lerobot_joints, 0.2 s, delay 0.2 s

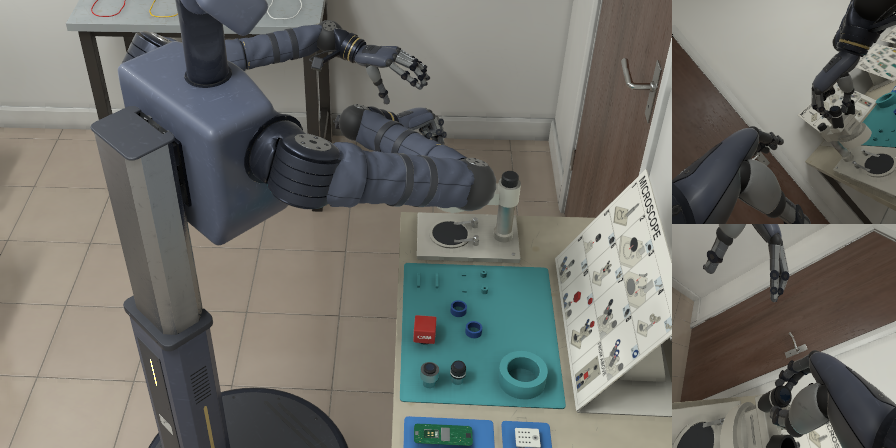R joints 67 23 -94 114 2 -103 72, 538 -76 1020, 41 -40 -82, 91 16 38, 25, tips 15 26 124, 24 66 126, 7 65 125, -10 43 56, -22 42 51. L joints 49 36 -49 70 129 -52 -82, 628 109 1031, 22 -61 -76, -19 74 -65, 96, tips 15 12 123, 21 -106 124, 4 -106 125, -13 -107 122, -28 -104 102. Torso joints 794. Base. Camera -678 -1184 2255, 48 57 -66, 75 -66 -3
{"right_j1.pos": 67.2, "right_j2.pos": 23.4, "right_j3.pos": -94.4, "right_j4.pos": 114.1, "right_j5.pos": 2.1, "right_j6.pos": -103.3, "right_j7.pos": 72.2, "right_grip.pos": 26, "right_thumb_x.pos": 14.7, "right_thumb_y.pos": 25.7, "right_thumb_z.pos": 124.4, "right_index_x.pos": 24.2, "right_index_y.pos": 65.9, "right_index_z.pos": 126.1, "right_middle_x.pos": 6.6, "right_middle_y.pos": 65.3, "right_middle_z.pos": 125.1, "right_ring_x.pos": -10.0, "right_ring_y.pos": 42.5, "right_ring_z.pos": 56.0, "right_little_x.pos": -21.8, "right_little_y.pos": 41.8, "right_little_z.pos": 50.9, "left_j1.pos": 48.6, "left_j2.pos": 36.1, "left_j3.pos": -48.8, "left_j4.pos": 69.9, "left_j5.pos": 128.7, "left_j6.pos": -52.1, "left_j7.pos": -82.1, "left_grip.pos": 100, "left_thumb_x.pos": 15.1, "left_thumb_y.pos": 12.0, "left_thumb_z.pos": 123.1, "left_index_x.pos": 21.1, "left_index_y.pos": -105.7, "left_index_z.pos": 124.2, "left_middle_x.pos": 4.0, "left_middle_y.pos": -106.2, "left_middle_z.pos": 125.3, "left_ring_x.pos": -12.5, "left_ring_y.pos": -106.9, "left_ring_z.pos": 121.5, "left_little_x.pos": -28.1, "left_little_y.pos": -104.4, "left_little_z.pos": 102.2, "t1.pos": 794.2, "forward.pos": 0.0, "left.pos": 0.0, "turn_left.pos": 0.0}

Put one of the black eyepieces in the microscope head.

{"right_j1.pos": 67.1, "right_j2.pos": 23.5, "right_j3.pos": -94.5, "right_j4.pos": 114.0, "right_j5.pos": 2.1, "right_j6.pos": -103.2, "right_j7.pos": 72.2, "right_grip.pos": 45, "right_thumb_x.pos": 14.7, "right_thumb_y.pos": 17.1, "right_thumb_z.pos": 124.3, "right_index_x.pos": 24.2, "right_index_y.pos": 75.6, "right_index_z.pos": 125.8, "right_middle_x.pos": 6.6, "right_middle_y.pos": 75.6, "right_middle_z.pos": 124.8, "right_ring_x.pos": -10.0, "right_ring_y.pos": 39.5, "right_ring_z.pos": 59.0, "right_little_x.pos": -20.8, "right_little_y.pos": 38.8, "right_little_z.pos": 53.8, "left_j1.pos": 48.6, "left_j2.pos": 36.1, "left_j3.pos": -48.8, "left_j4.pos": 69.9, "left_j5.pos": 128.7, "left_j6.pos": -52.1, "left_j7.pos": -82.1, "left_grip.pos": 100, "left_thumb_x.pos": 15.1, "left_thumb_y.pos": 12.0, "left_thumb_z.pos": 123.1, "left_index_x.pos": 21.1, "left_index_y.pos": -105.7, "left_index_z.pos": 124.2, "left_middle_x.pos": 4.0, "left_middle_y.pos": -106.2, "left_middle_z.pos": 125.3, "left_ring_x.pos": -12.5, "left_ring_y.pos": -106.9, "left_ring_z.pos": 121.5, "left_little_x.pos": -28.1, "left_little_y.pos": -104.4, "left_little_z.pos": 102.2, "t1.pos": 794.2, "forward.pos": 0.0, "left.pos": 0.0, "turn_left.pos": 0.0}
